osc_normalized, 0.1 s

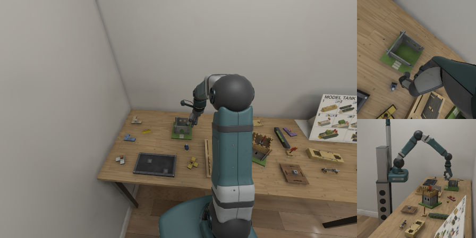R 531 -61 921, -52 28 -81, 71 -38 -59, 0, tips 49 37 102, 20 39 106, 6 43 74. Base. Camera 19 154 1552, 68 -17 -71, -24 -97 0

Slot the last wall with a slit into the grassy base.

[-0.110, -0.097, -0.002, 0.000, 0.000, 0.000, 1.00, 0.000, 0.000, 0.000, 0.000, 0.000, 0.000, 0.000, 0.000, 0.000, 0.000, 0.000, 0.000]
